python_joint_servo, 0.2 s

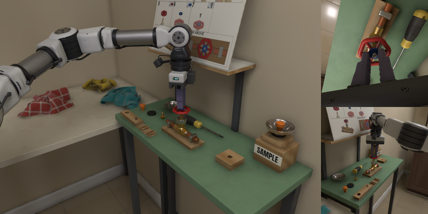R joints -27 103 89 87 77 92 7, 775 -171 132, 0 -1 -100, 93 38 0, 15. Torso joints 624. Camera 161 -648 485, 66 62 -42, 67 -74 -4
arm.servo_j([-0.469, 1.796, 1.548, 1.524, 1.345, 1.598, 0.121])
arm.gripper.move(0.015)
torso.move(0.624)

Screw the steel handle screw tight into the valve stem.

arm.servo_j([-0.469, 1.794, 1.549, 1.525, 1.346, 1.596, 0.120])
arm.gripper.move(0.000)
